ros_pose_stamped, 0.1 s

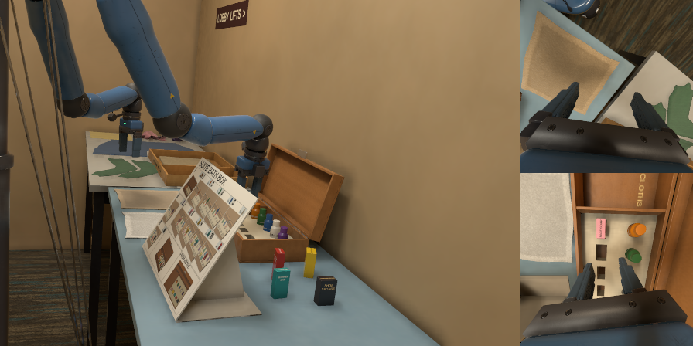R 593 -151 957, 3 15 -99, 99 -17 1, 45. L 490 430 981, 0 0 -100, 0 100 0, 94. Base. Camera -420 -1286 1344, 67 72 -20, 74 -66 11
right_pose: {position: {x: 0.5931, y: -0.1510, z: 0.9566}, orientation: {x: -0.762, y: -0.643, z: -0.063, w: 0.049}}
right_gripper: {position: 0.0445}
left_pose: {position: {x: 0.4901, y: 0.4303, z: 0.9813}, orientation: {x: 0.000, y: -1.000, z: 0.000, w: 0.000}}
left_gripper: {position: 0.0940}
base: {forward: 0.0000, left: 0.0000, turn_left: 0.000}

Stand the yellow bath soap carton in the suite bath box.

right_pose: {position: {x: 0.5867, y: -0.1931, z: 0.9623}, orientation: {x: -0.716, y: -0.695, z: -0.048, w: 0.042}}
right_gripper: {position: 0.0495}
left_pose: {position: {x: 0.4899, y: 0.4301, z: 0.9815}, orientation: {x: 0.000, y: -1.000, z: 0.000, w: 0.000}}
base: {forward: 0.0001, left: -0.0002, turn_left: 0.000}
